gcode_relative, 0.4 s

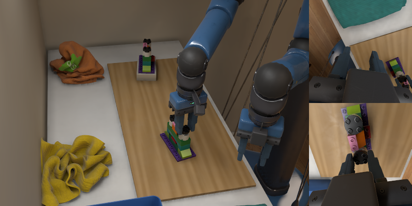R 405 216 113, 0 0 -100, -98 -20 0, 31. L 301 423 181, 0 0 -100, 87 -50 0, 43. Base. Camera 693 989 825, -19 -77 -61, -98 22 4

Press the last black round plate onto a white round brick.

T1 G91 G1 X0.4 Y-0.4 Z-3.7 A-0.1 B0.2 C0.3 S0.3
